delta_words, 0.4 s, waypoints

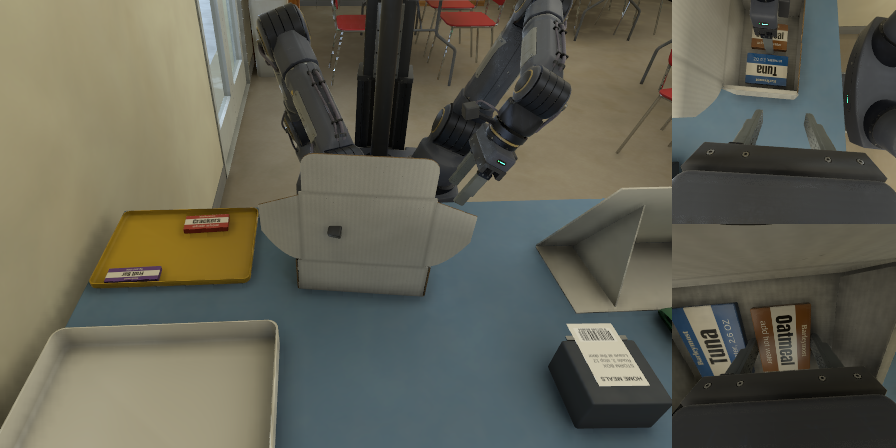R 19 647 682, 0 100 0, -100 0 7, 73. L 249 491 714, -44 90 3, 7 0 100, 60. Base. Camera 665, 1 63 77, 100 -1 0

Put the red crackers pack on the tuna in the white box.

R left 1 up 15 away 1 tipaway 0 open 11 L right 0 B500500500
